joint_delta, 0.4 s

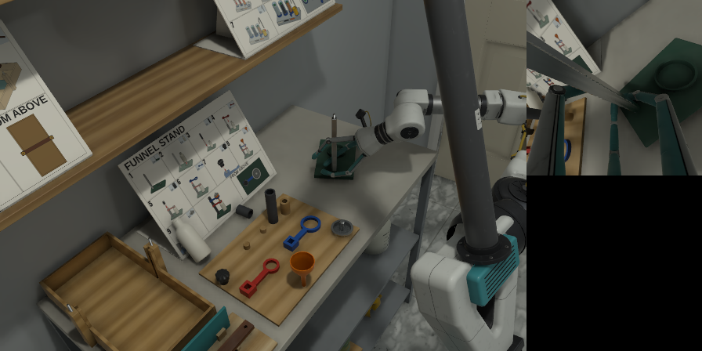R joints 121 81 -96 123 -102 40 0, 665 -199 54, 71 41 -57, -31 -55 -78, 38, tips 0 -30 200, -2 16 191, -25 15 200. Torso joints 121. Base. Camera -93 604 925, 62 -47 -64, -67 -74 -10

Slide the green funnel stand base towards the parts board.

R511562521513568523433503t500500500i505505504m500500500 B500500500
